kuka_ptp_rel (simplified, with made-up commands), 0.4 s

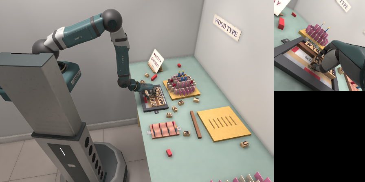R joints 71 66 117 -57 3, 240 -482 31, 13 -26 -96, 26 -92 29, 21, tips 15 23 124, 15 72 125, 6 45 63. Torso joints 817. Base. Camera -613 -542 824, 74 13 -66, 13 -99 -5

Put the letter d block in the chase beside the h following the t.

PTP_REL {A1 0.03, A2 -3.72, A3 2.56, A4 1.15, A5 -0.02}
GRIP(22.4)
SET_thumb({thumb_x -0.1, thumb_y -2.1, thumb_z 0.0})
SET_index({index_x 0.0, index_y 1.1, index_z 0.0})
SET_middle({middle_x 0.0, middle_y -1.1, middle_z 8.7})
